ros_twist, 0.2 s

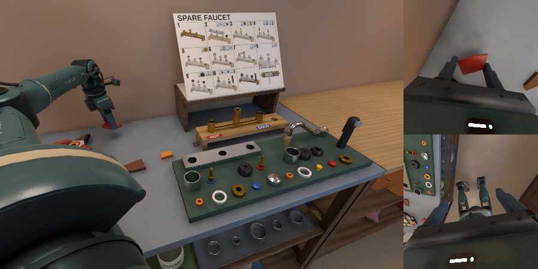R 349 -46 352, 0 0 -100, 0 -100 0, 110. L 282 758 62, 11 2 -99, -1 -100 -2, 60. Base. Head 45 34. Camera 92 63 435, 58 58 -57, 71 -71 0

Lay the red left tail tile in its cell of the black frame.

right_twist: {linear: {x: 0.000, y: 0.000, z: 0.000}, angular: {x: 0.00, y: 0.00, z: 0.00}}
right_gripper: {position: 0.110}
left_twist: {linear: {x: -0.187, y: -0.088, z: 0.059}, angular: {x: 0.10, y: 0.12, z: -1.78}}
left_gripper: {position: 0.055}
cmd_vel: {linear: {x: 0.000, y: 0.000}, angular: {z: 0.00}}
head: {pan: 0.00, tilt: 0.00}
